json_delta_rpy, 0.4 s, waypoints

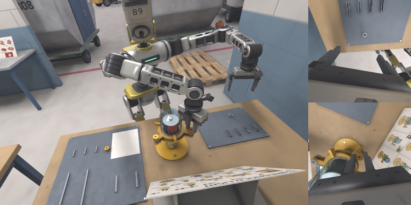R 523 -43 161, 0 0 -100, 98 21 0, 25. L 466 347 178, 0 0 -100, -62 -79 0, 110. Base. Camera 850 -358 676, -71 33 -63, 49 87 -10

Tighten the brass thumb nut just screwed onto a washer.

{"right": {"position": {"x": 0.1, "y": -1.1, "z": -1.1}, "rotation": {"roll": 0.1, "pitch": 0.0, "yaw": -28.5}, "grip": 0.00}, "left": {"position": {"x": 0.3, "y": -0.3, "z": 0.4}}, "base": {"forward": -0.2, "left": 0.0, "turn_left": 0.0}}
